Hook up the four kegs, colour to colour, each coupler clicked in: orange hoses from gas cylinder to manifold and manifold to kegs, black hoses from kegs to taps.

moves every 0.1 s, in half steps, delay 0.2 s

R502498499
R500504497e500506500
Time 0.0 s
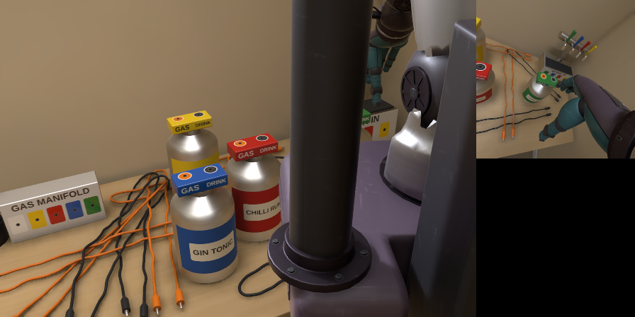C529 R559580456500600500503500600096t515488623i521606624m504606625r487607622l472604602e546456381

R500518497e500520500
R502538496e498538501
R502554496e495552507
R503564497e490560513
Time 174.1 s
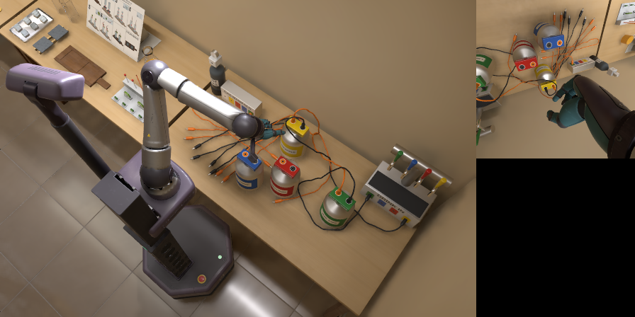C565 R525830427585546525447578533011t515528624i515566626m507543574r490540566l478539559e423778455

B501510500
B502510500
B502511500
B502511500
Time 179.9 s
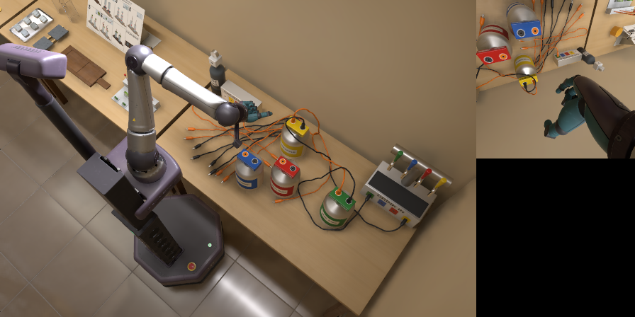C565 R515828449587532537453574548038t516512614i515586621m507543574r490540566l478539559e411772464

R552464585554510456500t501513498i501490494e507496493
R546468586547518462500t501509499i501491499e495510515
R540480586540524467500t501500500i500499499
R528500586530528477500t500498499i501496498m500500499r500500499l501500499
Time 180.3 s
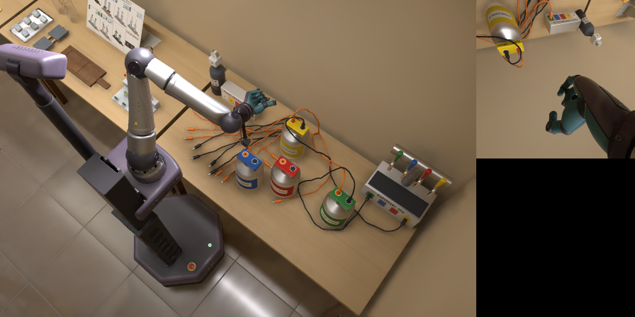C565 R523823461591503541467566568019t517525607i516574608m507543574r490540566l478539559e412769461

R518524586522532487500t500498500i501495500m499500500r500500501l501500501
R501554586513532502500t500501500i500496501
R489580586505530513500t500503500i500496501m500500501r500500501l500500501
R472602583497524523500t501506498i501495498m500500499r500500499l500500499
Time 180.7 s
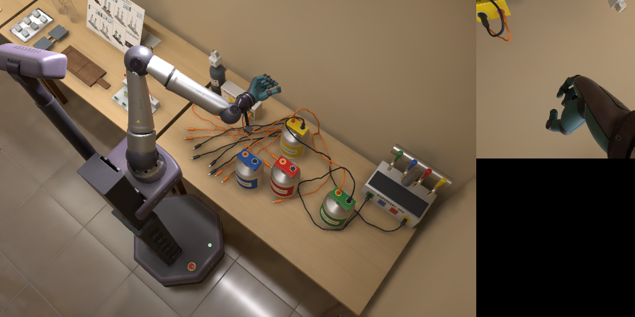C565 R529821474595482526487555583014t517526606i517568607m506543573r490540565l479539559e409773467

R461614579492520528500t500501500i500498500m500500501r499500500l500499500
R450624574488514533500t500502499i500496499m500500499r500500499l500500499
R441628571487510537500t500499501i500501501m500500501r500500501l500500501
R434628567486504540500
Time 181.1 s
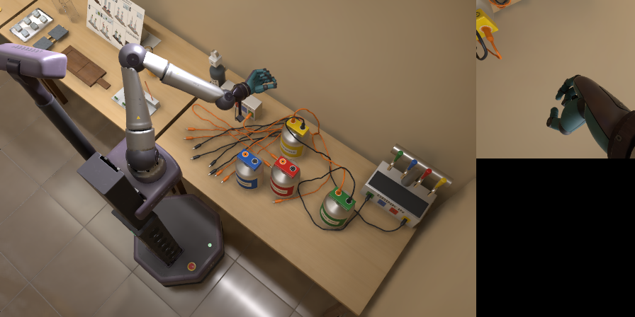C565 R526838489599494511494554584008t518530606i518564607m506543574r490540566l479539559e399781476

R427626562484500540500t500499501i500502501
R420624557486498542500
R413622555486496542500r500500499
R407620554486494544500e522488489
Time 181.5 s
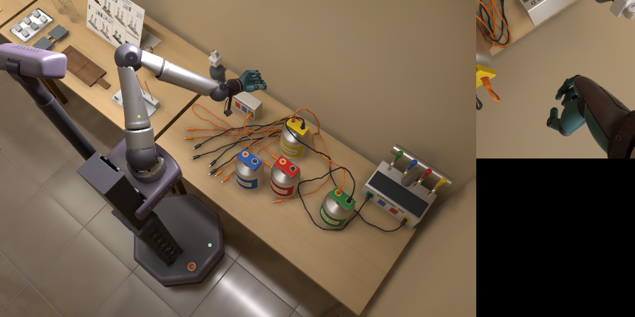C565 R517857499599513508486558580009t518530606i518564608m506543574r490540567l479539560e397783477

R402618551487492546500
R397614548489490545500
R393608546491490545500
R387604546493490546500
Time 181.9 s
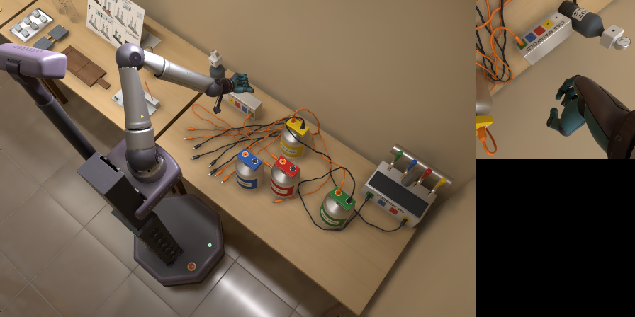C565 R502879509593536508470559575009t517530606i518565608m506543574r490540566l479539560e399781476

R383600545494490548500e555502497
R378596543496488548500
R374592542496488550500
R372588541498488549500
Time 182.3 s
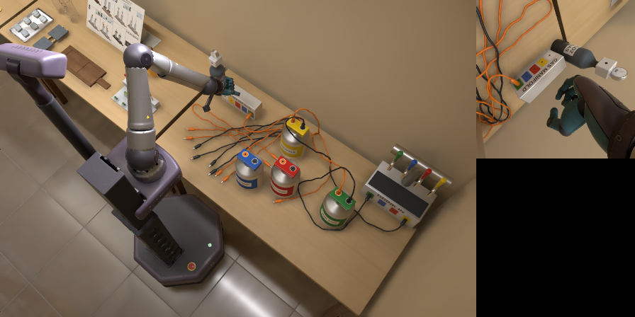C565 R484897517580559511452553570009t517530606i518565608m506543574r490540566l479539560e407780474

R371584539498490551500
R369582537501490553500
R369578539503492553500
R371580539503494555500e525564542
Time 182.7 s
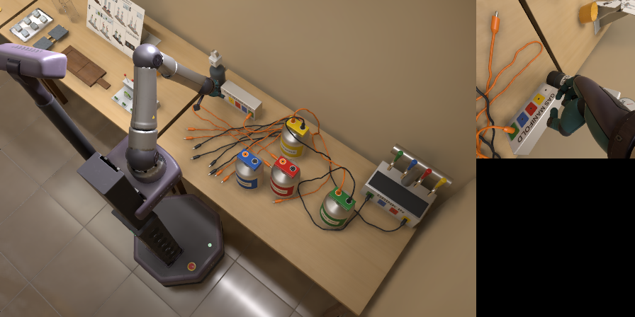C565 R460914525558580514433536565009t517530606i518565608m506543574r490540566l479539560e415786478

R375582536505496552500
R392586530504498548500
R411584524504500540500
R440578514504500528500
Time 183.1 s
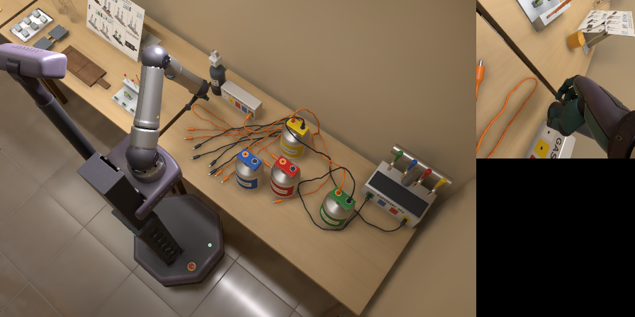C565 R440927532535592517425517563009t517530606i518565608m506543574r490540566l479539560e418793483

R463566508504500518500
R482546502502500510500
hold
hold
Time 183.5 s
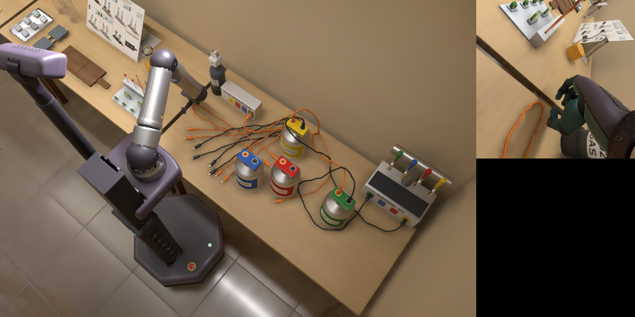C565 R428940535517597518423502563009t517530606i518565608m506543574r490540566l479539560e422806489

hold
hold
R502506498
R501514496
R501526496
